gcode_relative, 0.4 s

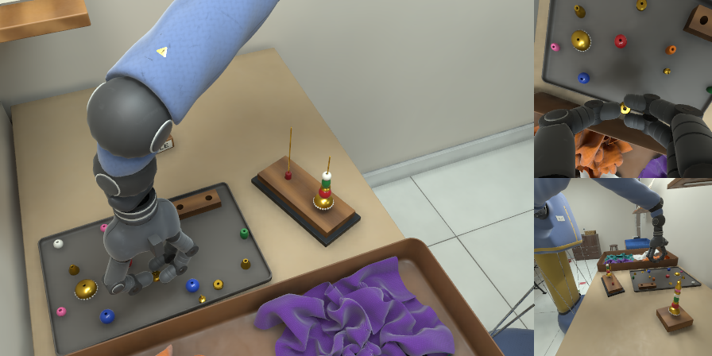R 927 -129 87, 2 0 -100, -85 -52 -2, 3, tips 0 -14 158, 15 10 160, -15 13 160. Base. Camera 807 324 820, -9 -66 -75, -99 13 1

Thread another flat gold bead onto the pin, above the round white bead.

G91 G1 X-74.6 Y-34.7 Z42.2 A0.1 B0.1 C-10.2 S0.1
